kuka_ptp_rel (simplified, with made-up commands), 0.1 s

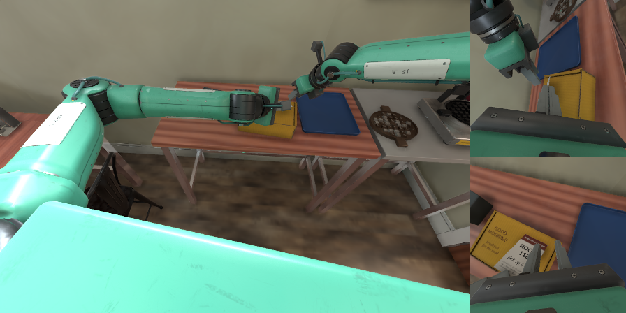R joints 112 27 -125 91 -87 35 30, 730 -88 120, 45 32 -83, 58 -82 0, 28. L joints 78 30 -90 110 -157 46 -4, 651 -43 128, 70 -56 -44, -54 0 -84, 0. Torso joints 439. Base. Camera 127 14 534, 57 12 -81, 20 -98 0

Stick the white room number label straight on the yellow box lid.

R: PTP_REL {A1 -0.82, A2 -1.62, A3 0.67, A4 -0.25, A5 -2.95, A6 1.31, A7 5.13}
L: PTP_REL {A1 -1.19, A2 -0.07, A3 -0.16, A4 0.00, A5 -1.59, A6 -0.06, A7 0.52}
L: GRIP(0.4)
SET_torso({t1 1.1})
